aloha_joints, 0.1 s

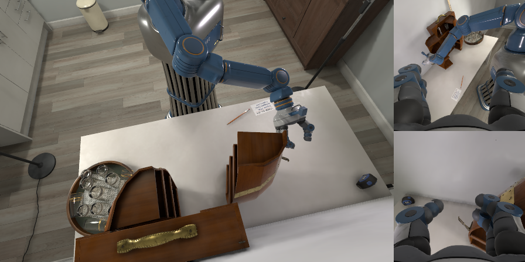R joints 39 87 56 72 14 -67 13, 724 -324 368, 74 -54 -39, -59 -81 0, 49, tips 0 -37 116, 15 34 117, -15 34 117. L joints -6 6 -12 111 42 76 -33, 382 96 716, -3 -87 -50, -98 12 -16, 115, tips 0 72 116, 15 -71 117, -15 -71 117. Torso joints 471. Camera 599 -696 994, -27 31 -91, 83 55 -6
[-0.108, 0.096, -0.218, 1.930, 0.740, 1.326, -0.581, 1.00, 0.000, 0.072, 0.116, 0.015, -0.071, 0.117, -0.015, -0.071, 0.117, 0.674, 1.512, 0.977, 1.263, 0.236, -1.171, 0.233, 0.43, 0.000, -0.037, 0.116, 0.015, 0.034, 0.117, -0.015, 0.034, 0.117, 0.471]

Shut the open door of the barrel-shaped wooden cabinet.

[-0.113, 0.095, -0.214, 1.933, 0.740, 1.318, -0.576, 1.00, 0.000, 0.072, 0.116, 0.015, -0.071, 0.117, -0.015, -0.071, 0.117, 0.779, 1.452, 0.991, 1.500, 0.297, -1.344, 0.277, 0.44, 0.000, -0.037, 0.116, 0.015, 0.036, 0.118, -0.015, 0.036, 0.117, 0.471]
